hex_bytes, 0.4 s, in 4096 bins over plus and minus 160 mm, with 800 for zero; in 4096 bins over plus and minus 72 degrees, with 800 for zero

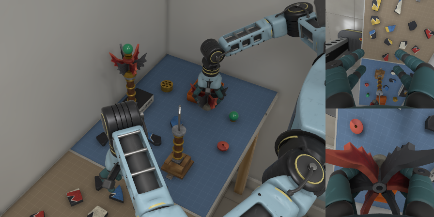R 168 943 1046, 1 100 -1, -98 1 18, 34, tips 19 -25 130, 19 25 131, -19 28 131, -19 -28 131. L -80 736 516, 0 100 0, -93 0 36, 56, tips 18 36 131, 19 -36 131, -19 -36 131, -19 36 131. Base. Camera 1107, 0 68 73, 100 0 0

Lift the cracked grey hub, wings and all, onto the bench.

7667CFC297F77FB7E3BA88008008008008008008008008008008008008008008008008008007F7800800800800800800800800800800800800800800800
